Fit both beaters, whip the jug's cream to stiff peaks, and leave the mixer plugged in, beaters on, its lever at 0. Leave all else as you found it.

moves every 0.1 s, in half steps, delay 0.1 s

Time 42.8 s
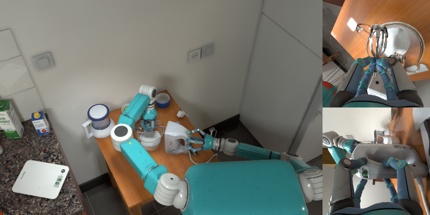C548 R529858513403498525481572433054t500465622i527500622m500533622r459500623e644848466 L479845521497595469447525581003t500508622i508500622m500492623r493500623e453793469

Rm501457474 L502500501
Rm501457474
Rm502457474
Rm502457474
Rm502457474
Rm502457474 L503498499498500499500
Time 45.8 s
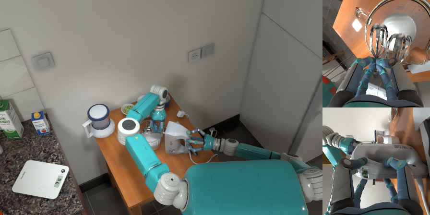C548 R530858513403498525481572433054t500465622i527500622m500533622r459500623e644848466 L489846519492593463445527579003t500508622i508500622m500492623r493500623e459788474

Rm502457474 Li487500492m500513491r515500491
Rm502457474 Lt500492495i486500491m500514491r516500490
R498496499m502457474 L503496497t500491494i485500490m500516490r517500489
R496496499m502457474 L508496496t500490494i484500489m500517489r518500488
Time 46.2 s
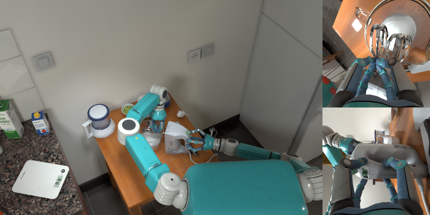C548 R530858513403498525481572433054t500465622i527500622m500533622r459500623e644848466 L489846519492593463445527579002t500508622i508500622m500492622r493500623e459788474

Rm502457474 Lt500489493i482500488m500518488r519500487
Rm502457474 L504496499499500497500t500488493i481500487m500519487r520500486
Rm502457474 Lt500488492i480500486m500520486r521500485
Rm502457474 L503498497t500487491i479500485m500521485r522500484
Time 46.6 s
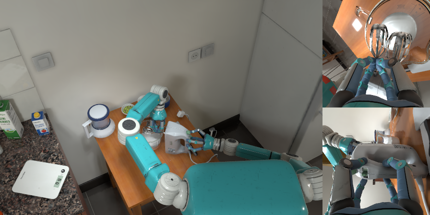C548 R530858513403498525481572433054t500465622i527500622m500533622r459500623e644848466 L489845519493592463445528579002t500507622i508500622m500492622r493500622e460788474

Rm502457474 Lt500486491i478500484m500522484r523500483
Rm502457474 Lt500486490i477500483m500523483r524500482
Rm502457474 L503496499502500501500t500485490i476500482m500524482r525500481
Rm502457474 L503496497507500498500t500484489i475500481m500525481r526500480
Rm502457474 L503496497512500495500t500483488i475500480m500526480r527500479
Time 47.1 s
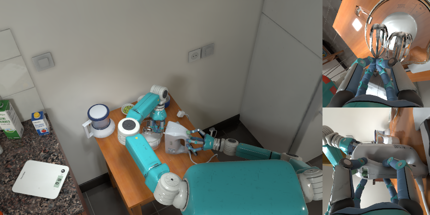C548 R530858513403498525481572433054t500465622i527500622m500533622r459500623e644848466 L489845519493593464445527579002t500507622i507500622m500492622r494500622e458788473

Rm502457474 L503496497514500496500i474500479m500527479r528500478
R496498499m502457474 L503496497512500495500t500482487i473500478m500528477r529500476
Rm502457474 L503496497507500498500t500481486i472500476m500529476r530500475
Rm502457474 Li471500476m500530475r531500474
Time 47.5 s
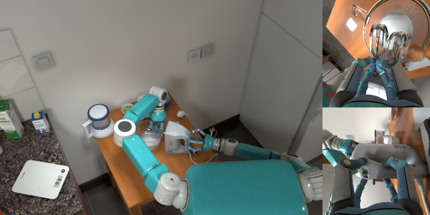C548 R530858513403498525481572433054t500465622i527500622m500533622r459500623e644848466 L489845518495596471446522581001t500507621i507500622m500492622r494500622e455787471

Rm502457474 Lt500480485i470500474m500530474r531500473
Rm502457474 Lt500480484i470500473m500531472r532500471
Rm502457474 L504498499498500499500t500479483i469500472m500532471r533500470
Rm502457474 L504498499489500503500t500478483i468500471m500533470r533500469
Rm502457474 L506498502480500504500t500478482i468500469m500533469r534500468
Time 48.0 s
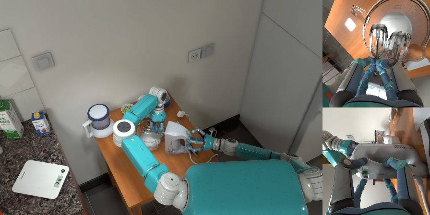C548 R530858513403498525481572433054t500465622i527500622m500533622r459500623e644848466 L489845518495596472446521581001t500507621i507500622m500492622r494500622e455787471

Rm502457474 L506500502473500506500t500477481i467500468m500534467r535500466e551502531
Rm502457474 L506500502475502507500i466500467m500535466r535500465
Rm502457474 L506498500486502504500t500476480i466500466m500535465r536500464
Rm502457474 L504498499496500501500t500475479i465500464m500536464r536500462
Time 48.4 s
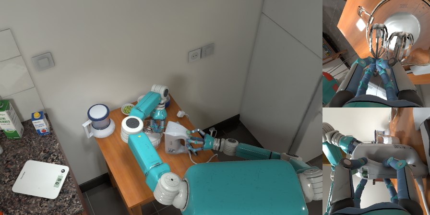C548 R530858513403498525481572433054t500465622i527500622m500533622r459500623e644848466 L489846519491589456445532577001t500507621i507500622m500492622r494500622e464788477

Rm502457474 Li464500463m500536463r537500461
Rm502457474
Rm502457474 L505496497503500499500
Rm502457474 L503496497509500497500
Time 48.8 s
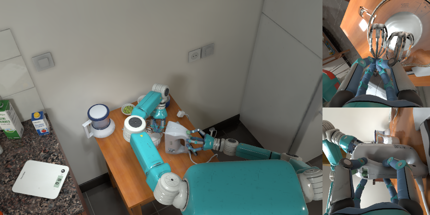C548 R530858513403498525481572433054t500465622i527500622m500533622r459500623e644848466 L489846519490588454444534576001t500506621i507500622m500492622r494500622e465789477

Rm502457474 L504496495516500495500
Rm502457474 L504496495521500492500e460482475
Rm502457474 L504496495523500493500
Rm502457474 L504496495523500495500
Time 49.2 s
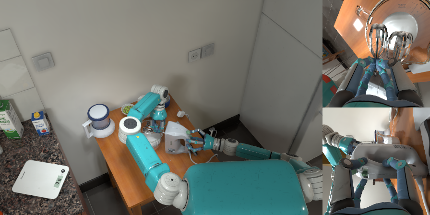C548 R530858513403498525481572433054t500465622i527500622m500533622r459500623e644849466 L489846518494594465445526580001t500506621i507500622m500492622r494500622e457785473

Rm502457474 L504496495521500494500
Rm502457474 L504496495521500492500
Rm503457474 L504496495523500493500
R494496498m503457474 L504496493523500493500
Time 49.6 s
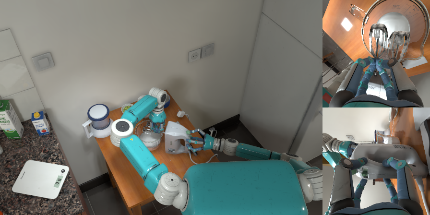C548 R530858513403498525481572433054t500465622i527500622m500533622r459500623e644849466 L489845518498598481446515583001t500506621i507500622m500492622r494500622e450784467

Rm503457474 L504496493521502494500
Rm503457474 L506496495512502495500
Rm503457474
Rm503457474
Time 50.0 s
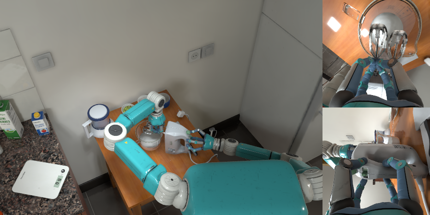C548 R530858513403498525481572433054t500465622i527500622m500533622r459500623e644849466 L489845518500600492447507584000t500506621i507500622m500493622r494500622e446783463

Rm503457474
Rm503457474
Rm503457474 L509498497
R494496500m503457474 L512498495
Rm503457474 L514498494
R492496499m503457474 L518496495
Rm503457474 L518496495
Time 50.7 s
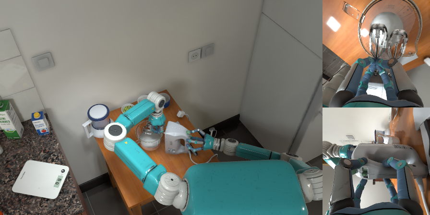C548 R530858513403497525481572433054t500465622i527500622m500533622r459500623e644848466 L490845518500600492446506584000t500506621i507500622m500493622r494500622e447783464

Rm503457474 L521498494
R490496499m503457474 L523498495
R487496500m503457474 L525498493
Rm503457474 L525496493
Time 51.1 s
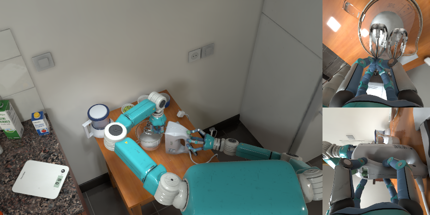C548 R530858513403497524481572433054t500465622i527500622m500533622r459500623e644848466 L490845517499600492446506584000t500506621i507500622m500493622r494500622e447783464

L528496492
R485496500 L523498495
L523498495
hold
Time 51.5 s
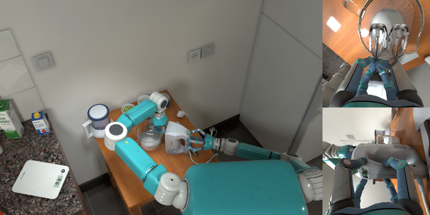C548 R530858513403497524481572433054t500465622i527500622m500533622r459500623e644848466 L492845517499600493446506584000t500506621i507500622m500493622r494500622e447783464

L518498495
R488496498 L513498498
R490496499 L507498498
R492496498 L500498500
R495496496 L493498502
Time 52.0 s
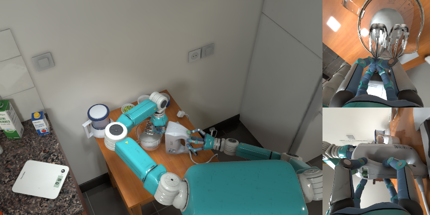C548 R530858513403497524481572433054t500465622i527500622m500533622r459500623e644848466 L492845517500600492447506584000t500506621i507500622m500493622r494500622e447783464

R497496497 L491496501
R501498498 L491496501
hold
hold
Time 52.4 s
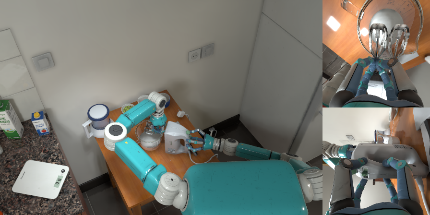C548 R529858513403498525481572433054t500465622i527500622m500533622r459500623e644848466 L491845517501600492447507585000t500506621i507500622m500493622r494500622e447783464

R501496498 L501496498500500500500
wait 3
Rt500526489i465500479m500463481r539500484 Lt500479483i469500472m500532471r532500470
Rt500510498i485500495m500484496r516500497 Lt500491494i486500491m500514491r515500491
Rt500499500i501500500m500501500r499500500 Lt500501500i501500500m500499500r499500500
Rt500498500i502500500m500502500r498500500 Lt500503500i502500500m500498500r497500500
Rt500497500i503500500m500502500r497500500 Lt500504500i504500500m500496500r496500500
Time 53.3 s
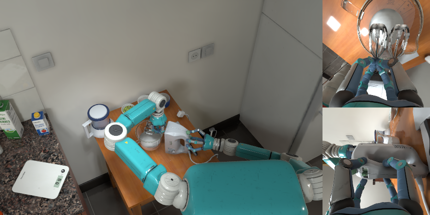C548 R529858513403498525481571433058t500464622i529500623m500535623r458500623e644848466 L491845517501600492447507585002t500507621i508500622m500492622r493500622e447783464

Rt500497500i503500500m500503500r496500500 Lt500504500i504500500m500496500r496500500
Rt500493500i514500500m500508500r493500500 Lt500512501i513500500m500488500r487500500
Rt500492501i516500500m500509500r495500500 Li512500501m500489501r487500501
Rt500496501i511500500m500506500r499500500 Lt500508501i509500501r490500501
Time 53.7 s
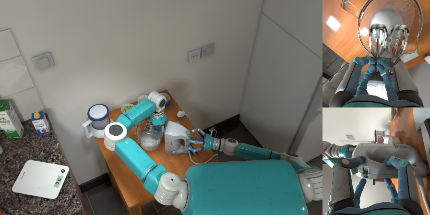C548 R529857513403498525481571433065t500460622i534500623m500539623r454500623e644848466 L491845517501600492447508585012t500513622i512500622m500487622r488500622e447783464

Ri504500500m500502500r504500500
hold
hold
Rr502500500
L494484500
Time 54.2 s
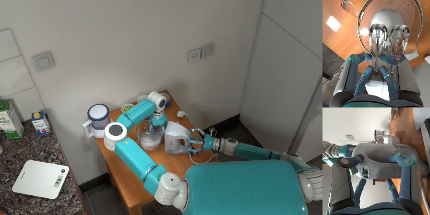C548 R529857513403498525481571433075t500456623i544500623m500544623r455500623e644848466 L491845517501600492447508585029t500521623i521500623m500479623r478500623e447783464

R501500498 L486468504502498501500
R501510498 L483450507
R499522497 L486440506500502500500t500501500
R496534499499502497500 L491444501497518501500
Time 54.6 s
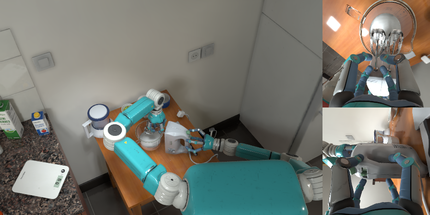C548 R529859513403498525481571433075t500456623i544500623m500544623r456500623e643850465 L488838519501600493447507584029t500521623i521500623m500479623r478500623e446779463

R494542498 L495456494497534501500
R495538496499502497500 L504470489496544501500
R497530497 L507480483496550501500
R498516499 L510484482496554501500
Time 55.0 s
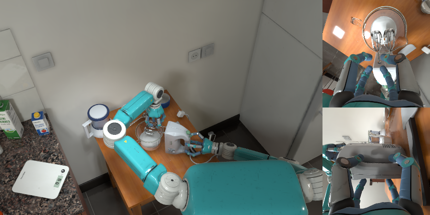C548 R528867513403500526481571432075t500456623i544500623m500544623r456500623e640852462 L487830518499600491466508594029t500522623i521500623m500479623r478500623e447777463

L510486482496554501500
L509486484495552503500
L509486484495550503500
L507488485496544501500
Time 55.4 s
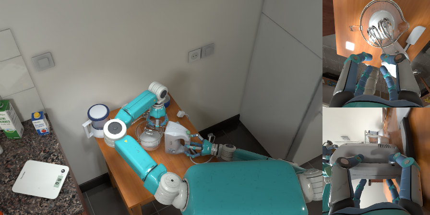C548 R528870513404500526481571432074t500456623i544500623m500544623r456500623e639853461 L489828514493599489505512599030t500522623i521500623m500479623r478500623e448776463

L506490487496538501500
L505492491498526499500
L504492493500516500500
L499494496500508500500
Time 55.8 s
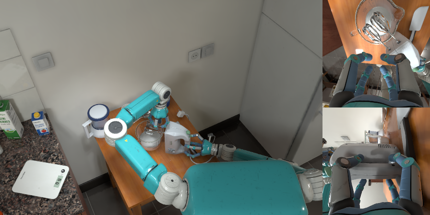C548 R528869513404500526481571432074t500456623i544500623m500544623r456500623e639853461 L491826512490599488534514593030t500522623i521500623m500479623r478500623e448776464

L499496497
R501498498
L501498498
Rt500503500i497500500m500497500r503500500
Rt500505500i495500500m500495500r505500500 L502496494500506500500
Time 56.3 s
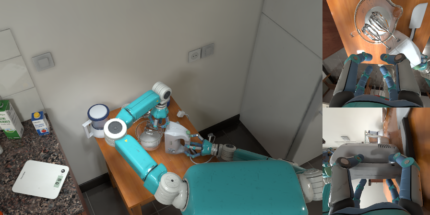C548 R528870513404500526481571432074t500456623i544500623m500544623r456500623e639853461 L491826512489599489536515592030t500522623i521500623m500479623r478500623e448776463

R501496498498500499500t500505500m500495500r505500500 L505492491499512502500
Rt500505500i495500500m500495500r505500500 L509486484497520501500
Rt500505500i495500500m500495500r505500500 L513482479497528501500
Rt500505500i495500500m500495500r505500500 L515480473496538501500
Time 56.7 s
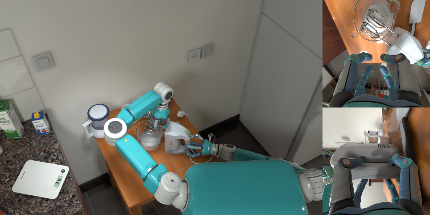C548 R528869513404500526482570431063t500462623i539500623m500539623r461500623e639853461 L492824510487599489546516587030t500522623i521500623m500479623r478500623e448775463

Rt500505500i495500500m500495500r505500500 L519476468496544501500
Rt500505500i495500500m500495500r505500500 L520472462496548501500e500480494
Rt500505500i495500500m500495500r505500500 L521470461496550501500e502470492
Rt500501500i496500500m500495500r501500500 L522468459495550503500e503464490
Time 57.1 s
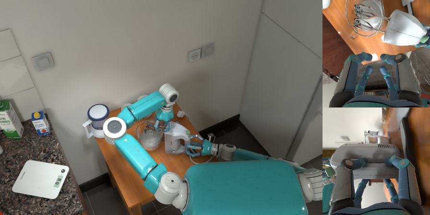C548 R528869513404500526482571432052t500467624i532500623m500533623r466500623e639853461 L496818502482598491575519563030t500522623i521500623m500479623r478500623e448770462

Ri496500500m500495500 L522468457496550501500e505468491
Rt500500499i495500500m500499500 L522466457496550501500e504466489
Rt500508498i493500498m500493498r509500498 L522466457496548501500e506466489
Rt500521492i475500489m500475489r528500489 L521468461496540501500
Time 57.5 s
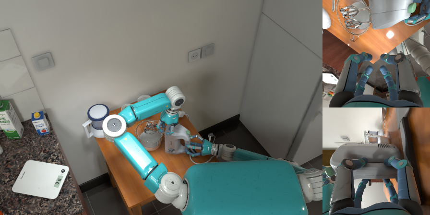C548 R528869513404501526482571432050t500467623i530500623m500531623r467500623e639853461 L501812493479598496593522530030t500522623i521500623m500479623r478500623e449763460

Rt500531485i461500476m500460476r541500476 L517476468496532501500
Rt500533482i458500472m500458471r543500472 L512482476497524501500
R501498498m500459472 L509486484498516499500
Rt500531483 L505490491
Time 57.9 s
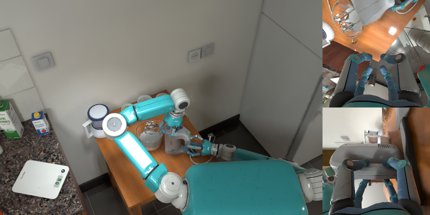C548 R528869513404501526482570431043t500471622i528500622m500528622r470500622e639853461 L504808488478597498597523511030t500522623i521500623m500479623r478500623e450761459

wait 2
Lt500500501
Lt500494501i500500502m500500502r501500502
Lt500480500i498500504m500502503r503500503
Lt500464493i497500506m500503506r503500506
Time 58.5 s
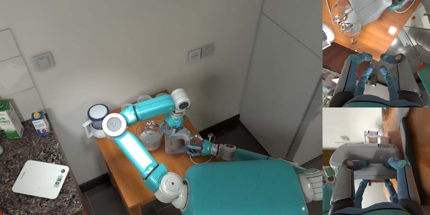C548 R528869513404501526482570431043t500471622i528500622m500528622r470500622e639853461 L504808487478597498597522511029t500521623i521500623m500478623r478500624e450761459

Lt500461487i496500505m500504506r504500505
Lt500472486r503500504
hold
Li497500500
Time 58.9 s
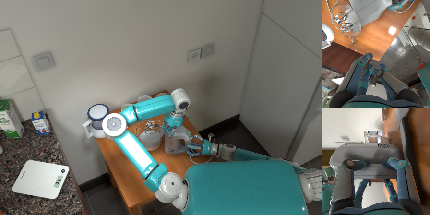C548 R528869513404501526482570431043t500471622i528500622m500528622r470500622e639853461 L504808487478597498597522511000t500482615i519500630m500477631r480500631e450761459

Lt500497497i496500498m500508497r503500498
Lt500501500i495500488m500512488r505500488
Lt500511506i499500473m500507472r502500473
Lt500515508i503500466m500504464r496500466
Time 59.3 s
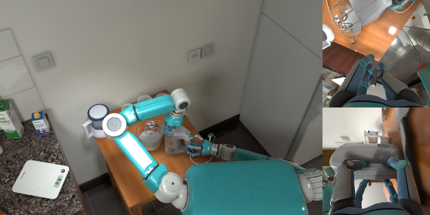C548 R528869513404501527482570431043t500471622i528500622m500528622r470500622e639853461 L504808487478597498597522511000t500483615i511500623m500480628r488500625e450761459

Lt500518509i508500475m500502466r491500472
Lr494500486
Lm500497492r496500497
Li503500497m500497498r498500497
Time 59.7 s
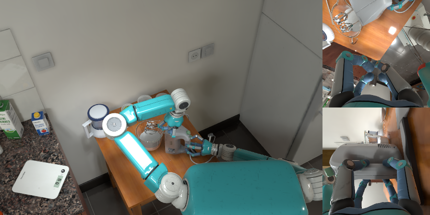C548 R528869513404501527482570431043t500471622i528500622m500528622r470500622e639853461 L504808487478597498597522511002t500498623i516500594m500482593r483500594e450761459

R501496498
R501484498 Lm500500499
R501466498 Li501500499
R512442495500494506500
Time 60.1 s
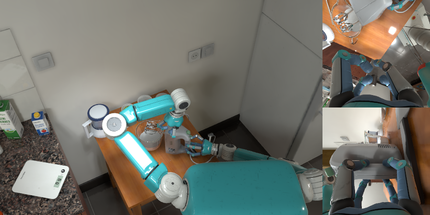C548 R529868513404502527482570431044t500471622i528500622m500528622r470500622e641852463 L504808488478597498597522511007t500500623i519500591m500480591r481500591e450761459

R525426487500486513500
R540424475501474511500
R545428464501462504500
R532442466501458492500
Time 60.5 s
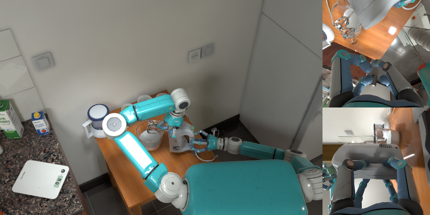C548 R535856509401499513490569429043t500471622i528500622m500528622r470500623e649845468 L504808488478597498597522511006t500500623i519500591m500481591r481500591e450761459

R511458472504460480500
R494472479507464471500
R488476486507470464500
R488478490508476463500
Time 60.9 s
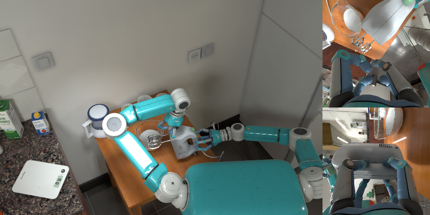C548 R537849503403519485524569432043t500471622i528500622m500528622r470500623e653823482 L504808488478597498597522511006t500500623i519500591m500481591r481500591e450761459

R488478492508482461500
R488478490509486459500 L510502501
R490476486511492457500 L525506508
R493474483511500457500 L543512518
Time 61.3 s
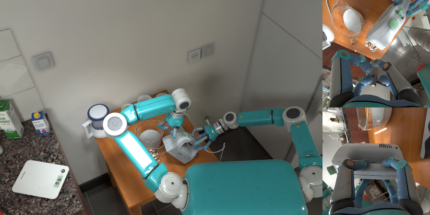C548 R535847500420555476557558442043t500471622i528500622m500528622r470500623e639788490 L506809489478597498597522511006t500500623i519500591m500481591r481500591e452761461

R496474480511508459500 L557518526
R498472480510516468500 L562520528500502500500
R499472483509520478500 L562518528
R502474488506518487500 L548514520
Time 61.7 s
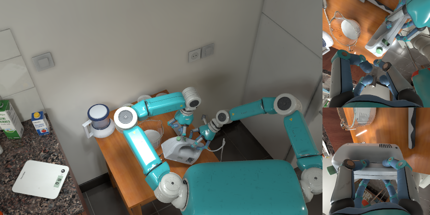C548 R534844497436575486566545440043t500471622i528500622m500528622r470500623e627767486 L517813494478597497597523510006t500500623i519500591m500481591r481500591e460763468

R502480492504512495500 L530508512
R501484496504506501500 L515504505
hold
R503490499500500506500 L503498499
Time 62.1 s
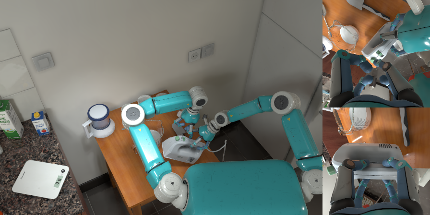C548 R534842496440579494564543436043t500471622i528500622m500528622r470500623e621756480 L523815497478597497597522510006t500500623i519500591m500481591r481500591e467764473

L501496498
hold
hold
R501492498
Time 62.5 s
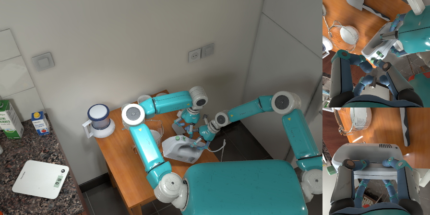C548 R534842496439579493563544436043t500471622i528500622m500528622r470500623e621756480 L523815497478597498597522510006t500500623i519500591m500481591r481500591e467764473

hold
R501492498
hold
hold
